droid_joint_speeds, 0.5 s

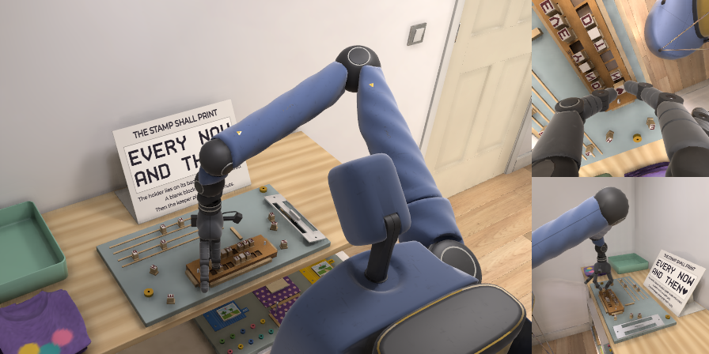R joints 118 16 -111 119 -66 19 40, 598 48 92, -2 0 -100, -88 47 2, 65, tips 0 -17 176, 15 15 178, -15 126 155. Torso joints 550. Base. Camera -498 650 1310, 66 -46 -60, -54 -84 6

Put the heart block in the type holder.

[-0.04, -0.03, -0.06, -0.05, 0.03, 0.04, -0.04, 0.67, 0.000, 0.000, 0.000, 0.000, 0.000, 0.000, 0.000, 0.000, 0.000, 0.000, 0.000, 0.000, 0.000]
